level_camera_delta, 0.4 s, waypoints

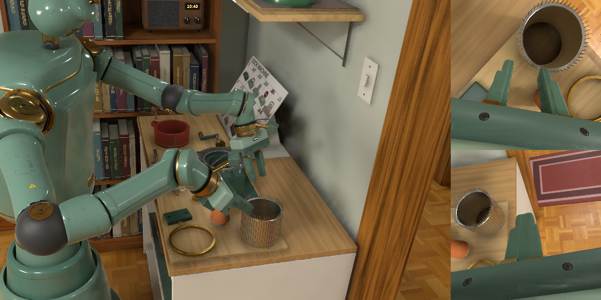R 85 641 911, 71 64 29, 36 1 -93, 0. L 131 711 1170, 29 92 -26, -69 1 -72, 32. Base. Camera 882, 3 48 88, 100 -6 0

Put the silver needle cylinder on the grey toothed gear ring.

R501500501499501500500 L501501501499500500500 B496483469
